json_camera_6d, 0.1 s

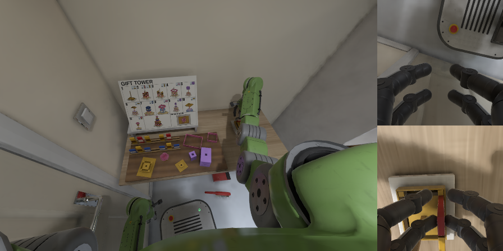R 341 -61 863, 1 60 80, -11 -79 60, 16, tips 18 -16 147, 18 16 146, -18 11 147, -18 -10 147. L -225 514 757, 0 60 80, 43 73 -54, 21, tips 18 18 146, 18 -18 147, -18 -18 147, -18 18 147. Base. Head -14 53. Camera 1592, 0 -60 -80
{"right": {"position": [0.341, -0.061, 0.863], "rotation": [-0.994, 0.091, -0.058, -0.107, -0.792, 0.601], "gripper": 0.016, "thumb": [0.018, -0.016, 0.147], "index": [0.018, 0.016, 0.146], "middle": [-0.018, 0.011, 0.147], "ring": [-0.018, -0.010, 0.147]}, "left": {"position": [-0.225, 0.514, 0.757], "rotation": [0.904, -0.341, 0.257, 0.427, 0.726, -0.539], "gripper": 0.021, "thumb": [0.018, 0.018, 0.146], "index": [0.018, -0.018, 0.147], "middle": [-0.018, -0.018, 0.147], "ring": [-0.018, 0.018, 0.147]}, "base": [0.000, 0.000, 0.000], "head": [-0.242, 0.930]}

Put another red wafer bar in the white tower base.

{"right": {"position": [0.342, -0.061, 0.864], "rotation": [-0.994, 0.090, -0.059, -0.107, -0.791, 0.602], "gripper": 0.016, "thumb": [0.018, -0.016, 0.147], "index": [0.018, 0.017, 0.146], "middle": [-0.018, 0.019, 0.146], "ring": [-0.018, -0.017, 0.146]}, "left": {"position": [-0.224, 0.514, 0.757], "rotation": [0.904, -0.341, 0.257, 0.427, 0.726, -0.539], "gripper": 0.021, "thumb": [0.018, 0.018, 0.146], "index": [0.018, -0.018, 0.147], "middle": [-0.018, -0.018, 0.147], "ring": [-0.018, 0.018, 0.147]}, "base": [0.000, 0.000, 0.000], "head": [-0.242, 0.930]}
